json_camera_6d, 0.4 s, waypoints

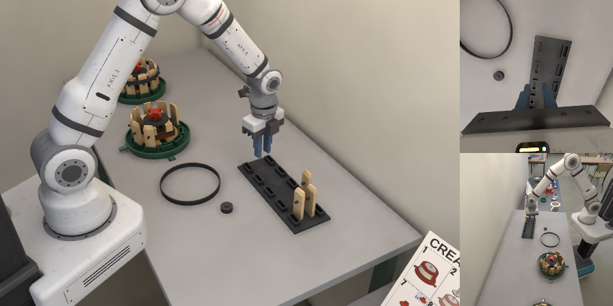R 90 -7 1279, 2 80 60, 76 -40 51, 23. Base. Camera 896, -2 -80 -60
{"arm": {"position": [0.090, -0.007, 1.279], "rotation": [-0.649, -0.449, 0.614, 0.760, -0.402, 0.510], "gripper": 0.023}, "base": [0.000, 0.000, 0.000]}

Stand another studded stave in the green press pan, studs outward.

{"arm": {"position": [0.208, 0.028, 1.231], "rotation": [-0.458, -0.522, 0.720, 0.889, -0.291, 0.354], "gripper": 0.023}, "base": [0.000, 0.000, 0.000]}
